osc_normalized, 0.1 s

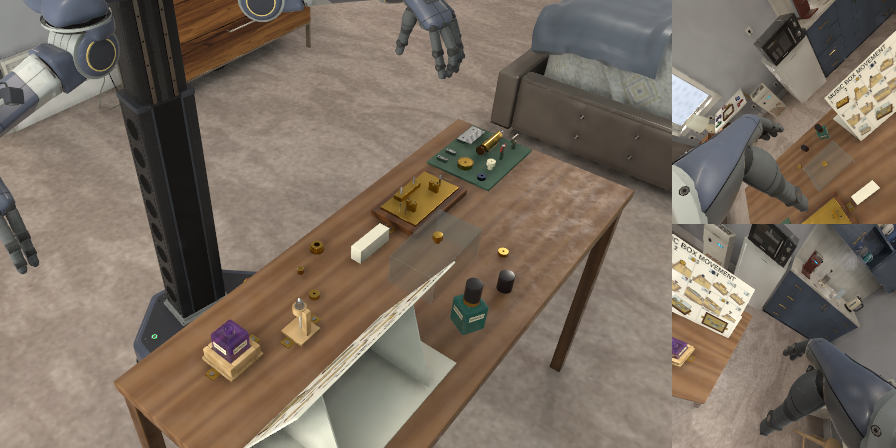R 454 -507 444, 0 0 -100, 100 0 0, 96, tips 15 -12 123, 24 104 125, 6 106 125, -10 39 69, -21 38 62. L 534 256 512, 0 0 -100, -100 0 0, 96, tips 15 12 123, 21 -106 124, 4 -106 125, -13 -107 122, -28 -104 102. Base. Camera 1295 -602 1091, -57 49 -66, 65 76 0

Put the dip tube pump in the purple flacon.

[0.010, 0.041, -0.025, 0.002, 0.003, 0.014, -0.66, 0.000, 0.008, 0.001, 0.000, 0.000, 0.000, 0.000, -0.008, 0.000, 0.000, 0.000, 0.000, 0.000, 0.000, 0.000, 0.000, 0.000, 0.000, 0.000, 0.000, 0.000, -1.00, 0.000, 0.000, 0.000, 0.000, 0.000, 0.000, 0.000, 0.000, 0.000, 0.000, 0.000, 0.000, 0.000, 0.000, 0.000, 0.000, 0.000, 0.000]
